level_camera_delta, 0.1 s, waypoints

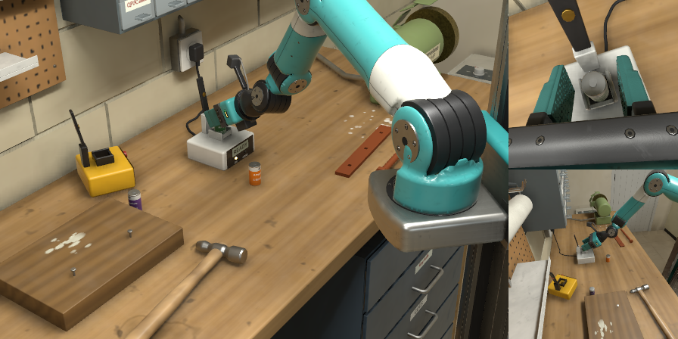R -94 747 1547, -60 50 62, 72 0 69, 46. Camera 853, -1 50 87, 100 2 0

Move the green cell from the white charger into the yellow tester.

R500507500500500500500
